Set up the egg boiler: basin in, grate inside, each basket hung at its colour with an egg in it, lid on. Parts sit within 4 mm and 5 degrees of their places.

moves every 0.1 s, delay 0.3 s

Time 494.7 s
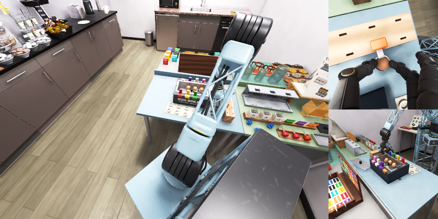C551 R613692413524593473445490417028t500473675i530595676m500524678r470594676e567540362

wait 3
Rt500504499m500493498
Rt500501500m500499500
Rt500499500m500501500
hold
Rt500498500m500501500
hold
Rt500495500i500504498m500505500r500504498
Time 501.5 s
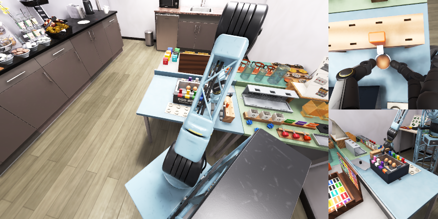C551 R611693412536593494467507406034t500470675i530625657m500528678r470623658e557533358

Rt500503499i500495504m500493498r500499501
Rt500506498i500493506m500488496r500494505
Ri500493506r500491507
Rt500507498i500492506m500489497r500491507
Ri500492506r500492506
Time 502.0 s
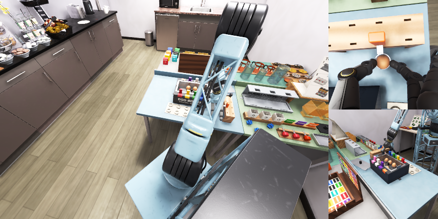C551 R611693412536593494467507406031t500471675i530621660m500526678r470622660e557533358

Rt500507498i500492506r500492505
Ri500492505r500492505
Ri500492505m500489497r500493505
R500499499i500492505r500492505
R500498499500500501500i500492505r500495503
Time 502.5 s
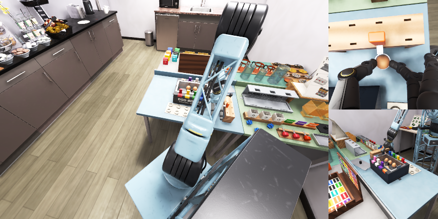C551 R611693412536593494467507406030t500472675i530608669m500525678r470607670e557533358

R501498500498500504500i500493504r500500499
R503498501496500509500i500496502r500501499
R506498501495500513500r500498501
R506498501495500515500i500499500r500495502
R505499502496500514500
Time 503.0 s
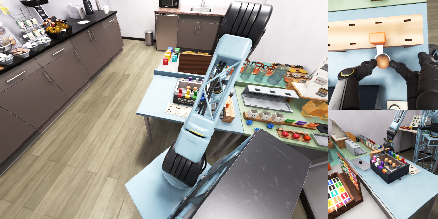C551 R612692412528596491467501406030t500472675i530599675m500525677r470603673e562533356

R504500502497500512500t500508498i500498501r500497501
R503499501498500508500i500497501r500496502
hold
hold
hold
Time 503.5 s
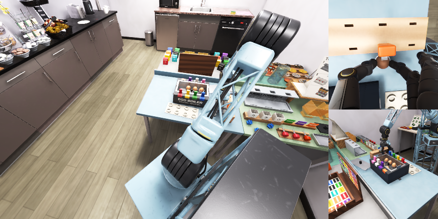C551 R614691413509598485468488406030t500472675i530597676m500525678r470597675e578538351

hold
hold
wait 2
Re506502497
R500501500
R501502499e508503496
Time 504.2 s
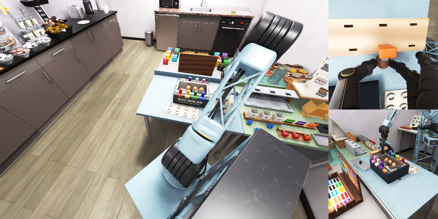C551 R614691413509598485468488406030t500472675i530595676m500525678r470594677e579539351

Re509503495
hold
R500501500e507502497
R499501500e506502497
hold
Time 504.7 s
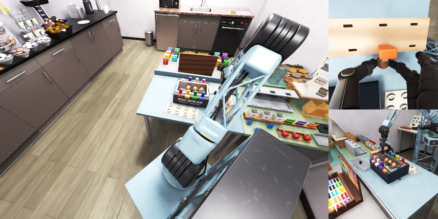C551 R614692413509598485468488406030t500472675i530595676m500525678r470594677e582540349

hold
hold
R500500500
hold
hold
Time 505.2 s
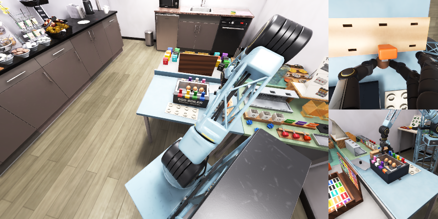C551 R614692413509598485468488406029t500472675i530595676m500525678r470594677e584540348

R500500500500497500500
R500500500500494500500
R500501500500494500500
R500501500500496500500
R500501500500502500500
R500500500500508500500
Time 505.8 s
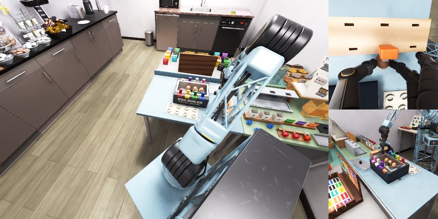C551 R614692413509598485473488404029t500472675i530595676m500525678r470594677e584540347

R500500500500510500500
R500501500500509500500
R500501500500502500500
R500500500500495500500
R500500500500495500500
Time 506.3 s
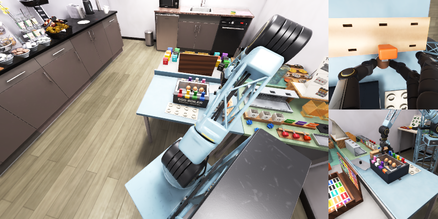C551 R614692413508598484463488408029t500472675i530595676m500525678r470594677e584540348

hold
hold
hold
hold
R501500500500500502500
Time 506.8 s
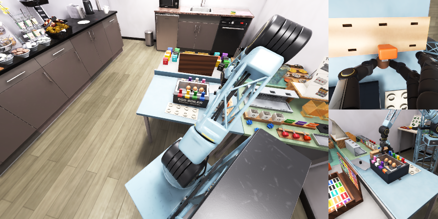C551 R614692413508598485468488406029t500473675i530595676m500525678r470594677e584540348

R502500500500500504500
hold
hold
hold
hold
hold
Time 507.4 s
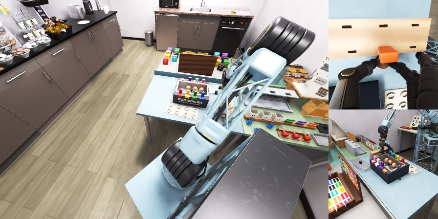C551 R614692413505599484468487406029t500472675i530595676m500525678r470594677e586541347

hold
Rt500503499m500494498
Rt500501500m500499500
Rt500499500m500501500
Rt500499500
Rt500498500m500501500
hold
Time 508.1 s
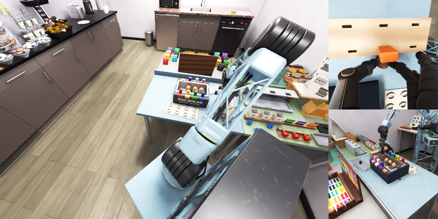C551 R614692413505599484468487406033t500471675i530595676m500527678r470594677e586541347

Rt500496500m500504500
hold
Rt500498500
Rt500499500i500513493r500514493
R500496500t500499500i500520489r500517491
R500488499499500500500i500522486r500517490
R500476499500503501500i500517488r500514490
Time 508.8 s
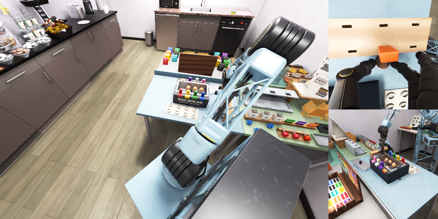C551 R614692413505599484468487406040t500468676i530595676m500531678r470595677e586541347

R500466500501510503500t500499500i500511491r500512491
R501457499502519505500i500507494r500511491
R503450498504527506500
R505455495506533506500i500502498r500504496
R508469492507535507500
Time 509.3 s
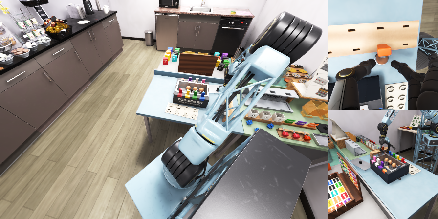C551 R614681413501599485459487410041t500467676i530622659m500531678r470619662e583535340

R510484491507535507500
R512494489508535505500
R511498488509535504500r500501500
R511499487509535503500e487487484
R511501488509534501500e479486492
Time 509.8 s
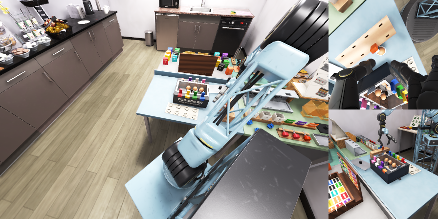C551 R618664410485599504412489454041t500467676i530624657m500531678r470624657e580527327

R509503490508532499500e479487495
R507505492507526499500e486491495
R505507494505518499500
R502507497503510499500
hold
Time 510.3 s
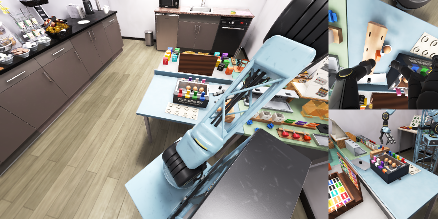C551 R623664405492597525401490507041t500467676i530624657m500531678r470625657e573520322

R499501500500501500500
hold
hold
hold
R500491501499495500500t500501500m500499500
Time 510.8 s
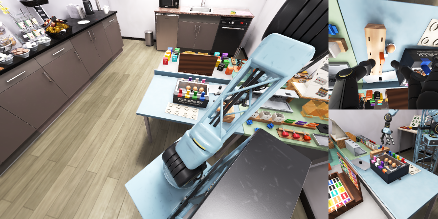C551 R624667404496596529403490520041t500467676i530624657m500531678r470625657e572520321

R499482502497489500500t500502500i500499501m500496499r500499501
R495479504495482499500t500501500i500501500m500499500r500499500
R492482507494476498500t500502500i500500501m500497500
R489489510492472498500t500500501i500501500m500501500r500501499
R487496512491469497500m500501500
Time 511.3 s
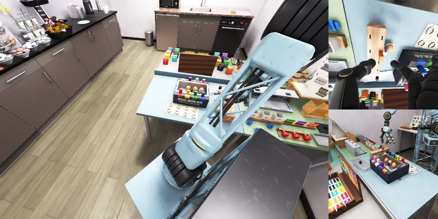C551 R622660405492597523400492501038t500468676i530625657m500529678r470623658e570519321

R486504513492468496500
R487513512493467495500
R490529509493468494500t500500499
R492543507494469493500
R494550504496473493500
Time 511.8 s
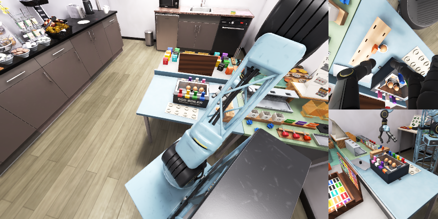C551 R617660410491599505413494450039t500468676i530625657m500530678r470625656e572523329

R497548501498479494500
R499538500499485496500e514516515
R499526500499491497500e515513507
R500512499500496498500
R500503500
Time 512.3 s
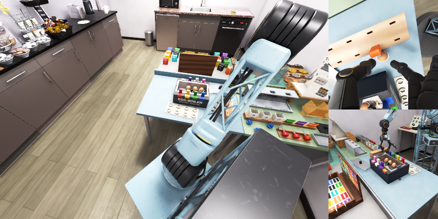C551 R614684412501600496444497417039t500468675i530625657m500530678r470625657e579532341

R500500500500500500500
R500500500
hold
hold
R500506500
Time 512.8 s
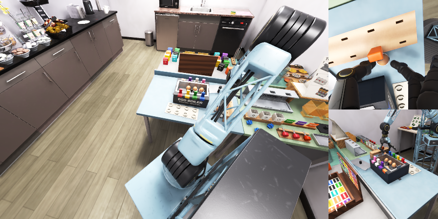C551 R614687412502600496447498415039t500468675i530625657m500530678r470625657e581534341

R500512500501500500500
R500514501
R500511500
R500507500
hold
hold
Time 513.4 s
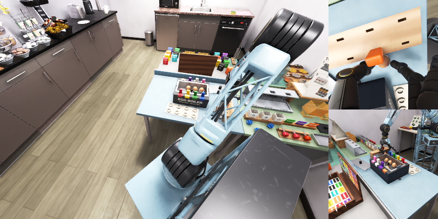C551 R614691412502600496447498415039t500468675i530625657m500530678r470625657e583537343

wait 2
Rt500503500m500497500
Rt500504500m500496500
Rm500496500
Rt500504500m500496500
Rt500501500i500499501m500497499r500499501
Rt500503499i500496504m500493498r500495504
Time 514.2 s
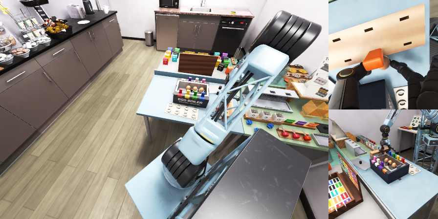C551 R614693412502600497447498415035t500470675i530625657m500528678r470625657e583537344

Rt500506498i500493506m500489496r500493506
Rt500507498i500493506m500489497r500493506
Rt500508498i500492506m500489497r500492506
Ri500492506r500492506
Ri500492506r500492506
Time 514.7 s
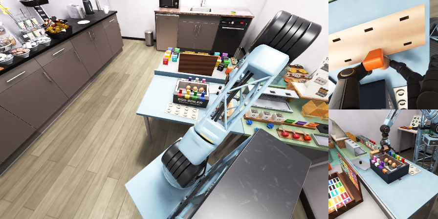C551 R614693412502600497447498415032t500471675i530619662m500526677r470619662e583537344

Ri500492505r500492505
Ri500492505r500492505
R500499500i500493504r500492505
R500498500499500499500i500492504r500492505
R499498501497500497500
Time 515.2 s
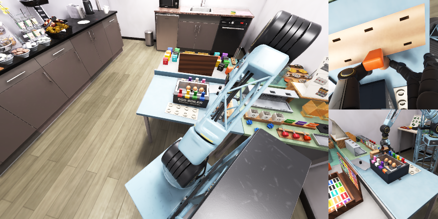C551 R614693412502600497447498415032t500471676i530609669m500526677r470608669e583537344

R497498502494500493500i500494503r500496502
R496499503491500490500i500494503
R495499504490500489500
R497500503492501491500r500499500
R498501501495501495500
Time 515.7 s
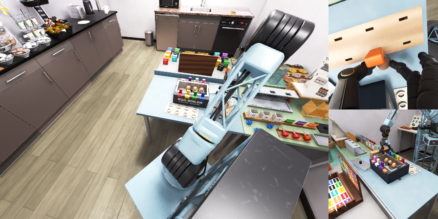C551 R614692412511599489447496415032t500471676i530598675m500526677r470599675e576537350

R500501500r500498501
R500501500r500497501
hold
hold
R500500500
